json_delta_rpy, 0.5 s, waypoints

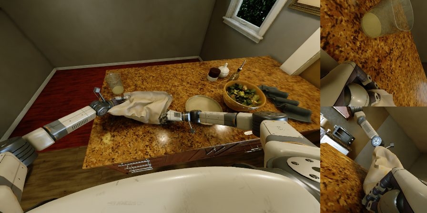R 469 -85 948, 14 64 -75, 17 73 66, 0, tips 15 38 125, 21 50 125, 4 51 126, -12 52 122, -28 50 109. L 665 131 1032, 40 -91 -14, -60 -38 71, 0, tips 14 -41 125, 20 -51 126, 5 -48 126, -12 -47 122, -28 -90 109. Base. Head -9 53. Camera 123 -12 1596, 59 -9 -80, -16 -99 0

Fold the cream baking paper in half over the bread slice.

{"right": {"position": {"x": 0.4, "y": 0.5, "z": -0.1}, "rotation": {"roll": -0.1, "pitch": 0.2, "yaw": 0.0}, "thumb": {"thumb_x": 1.3, "thumb_y": 20.5, "thumb_z": -6.8}, "index": {"index_x": -0.9, "index_y": -9.8, "index_z": -3.7}, "middle": {"middle_x": -0.1, "middle_y": -7.6, "middle_z": -2.6}, "ring": {"ring_x": 0.0, "ring_y": -4.6, "ring_z": -0.1}, "little": {"little_x": 0.0, "little_y": -0.6, "little_z": -0.1}}, "left": {"position": {"x": 0.1, "y": 0.0, "z": -0.1}, "thumb": {"thumb_x": 3.4, "thumb_y": -18.7, "thumb_z": -8.0}, "index": {"index_x": -0.8, "index_y": 12.3, "index_z": -5.0}, "middle": {"middle_x": -0.1, "middle_y": 5.8, "middle_z": -3.0}, "ring": {"ring_x": 0.0, "ring_y": 0.1, "ring_z": 0.0}, "little": {"little_x": 0.2, "little_y": -0.1, "little_z": 0.1}}, "head": {"pan": -0.1, "tilt": 0.0}}
